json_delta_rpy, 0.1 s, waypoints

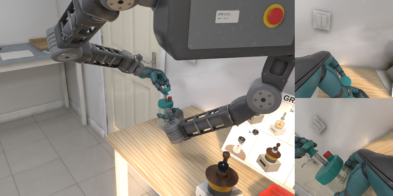R 450 6 68, 90 37 -24, 39 -92 1, 59, tips 15 10 124, 21 83 125, 4 84 125, -13 85 122. L 454 11 186, -54 -44 -72, -62 79 -1, 15, tips 16 -26 125, 15 -68 126, 7 -45 63, -10 -43 55. Base. Camera -594 312 635, 89 -19 -41, -20 -98 1

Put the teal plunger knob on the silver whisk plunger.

{"right": {"position": {"x": -0.8, "y": -0.6, "z": -0.2}, "rotation": {"roll": 0.1, "pitch": 0.0, "yaw": 0.0}, "grip": 0.46, "thumb": {"thumb_x": 0.7, "thumb_y": 18.1, "thumb_z": -2.0}, "index": {"index_x": 0.5, "index_y": -9.8, "index_z": -0.8}, "middle": {"middle_x": 0.2, "middle_y": -6.0, "middle_z": -1.0}, "ring": {"ring_x": 0.4, "ring_y": -2.9, "ring_z": -0.3}}, "left": {"position": {"x": -0.2, "y": -0.2, "z": 0.3}, "rotation": {"roll": 0.0, "pitch": 0.0, "yaw": -0.7}, "grip": 0.18, "thumb": {"thumb_x": 0.3, "thumb_y": 2.3, "thumb_z": -0.1}, "index": {"index_x": 0.1, "index_y": -2.5, "index_z": -0.1}, "middle": {"middle_x": 0.0, "middle_y": 0.0, "middle_z": -0.1}, "ring": {"ring_x": 0.0, "ring_y": 0.9, "ring_z": 0.8}}, "base": {"forward": 0.1, "left": 0.0, "turn_left": 0.0}}
